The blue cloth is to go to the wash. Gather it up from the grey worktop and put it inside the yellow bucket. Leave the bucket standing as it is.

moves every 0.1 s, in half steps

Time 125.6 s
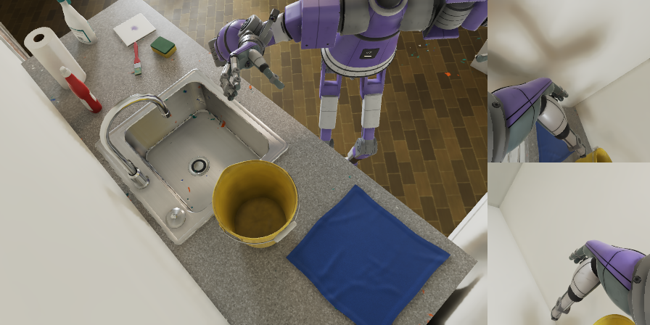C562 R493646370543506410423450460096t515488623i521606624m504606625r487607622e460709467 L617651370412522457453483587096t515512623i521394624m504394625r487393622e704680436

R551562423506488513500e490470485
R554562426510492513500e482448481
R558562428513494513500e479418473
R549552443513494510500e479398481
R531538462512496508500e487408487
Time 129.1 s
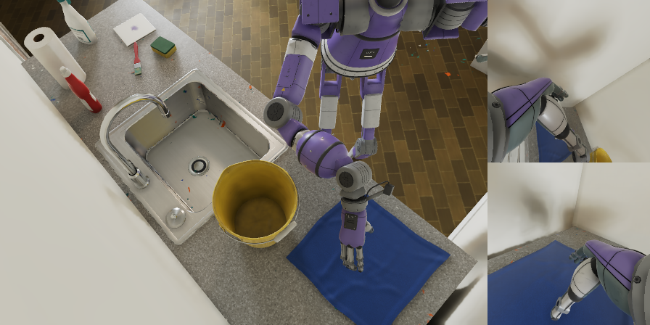C562 R556746306534591475456492411096t515488623i521606624m504606625r487607622e506716401 L617651370412522457454483587096t515512623i521394624m504394625r487393622e704680436

R508546491
R507544489
R505540493
R505536496e508506501
R502528496
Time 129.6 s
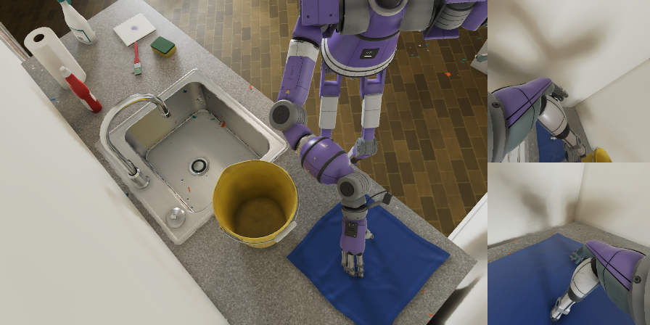C562 R558756304534590474456491411096t516487623i521606624m504606625r488607621e509719401 L617651370412522457454483587096t515512623i521394624m504394625r487393622e704680436

R502526499
R501530502
R503532500t498502501
Rt497503501
R503532500t496504501r497499501
Rt495504501
Rt495505501
R503530500t494505501r496498501
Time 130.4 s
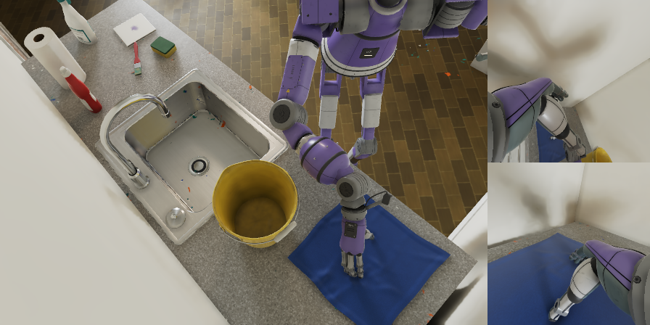C562 R558756304535590474456491410096t518485622i521606624m504607625r489608621e510719401 L617651370412522457454483587096t515512623i521394624m504394625r487393622e704680436

R503524500
R502516499t494506502r496497501
R502508499t494506502
R500504500t494506501
R498504501t495506501r497497502
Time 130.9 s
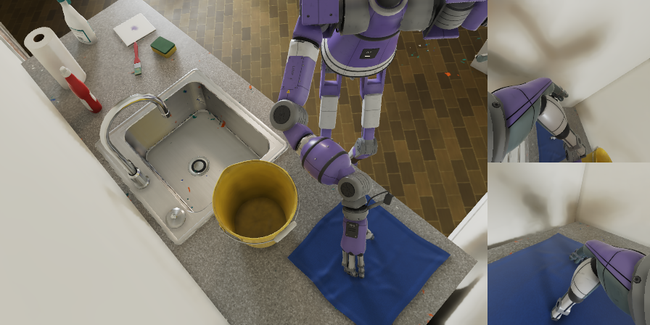C562 R558756304535590475456492410096t514489623i521606624m504607625r486608621e510719401 L617651370412522457454483587096t515512623i521394624m504394625r487393622e704680436

Rr498496502
Rr499497501
hold
Rt498502500r500497500
Rt499501500
Rr501498501
Rt499501500r501499501
Rt500502500
hold
Rt500502500r500499500
Rt500502500
Rr500500499
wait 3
